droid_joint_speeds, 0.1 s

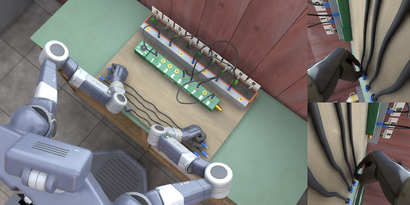R joints 27 78 -124 102 24 -107 70, 461 -249 25, 2 -81 -58, 100 2 1, 1, tips 15 36 124, 16 59 126, 7 44 68, -9 40 60, -21 39 54. L joints 35 74 -122 105 15 -105 63, 462 273 25, 4 81 -58, -100 4 0, 0, tips 15 -36 124, 16 -59 125, 6 -44 68, -10 -40 60, -21 -39 55. Torso joints 588. Base. Camera 170 -211 1363, 21 17 -96, 64 -77 1

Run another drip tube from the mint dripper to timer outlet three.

[0.00, 0.03, 0.04, 0.05, 0.03, -0.04, -0.02, 1.00, 0.005, 0.020, -0.010, 0.005, -0.015, -0.010, 0.000, 0.000, 0.000, 0.000, 0.000, 0.000, -0.003, 0.006, -0.012, 0.01, 0.03, 0.04, 0.06, 0.03, -0.04, -0.02, 1.00, 0.005, -0.015, -0.005, 0.005, 0.015, -0.005, 0.001, -0.001, -0.017, 0.001, -0.009, -0.014, -0.003, -0.010, -0.013, 0.000, 0.000, 0.000, 0.00]
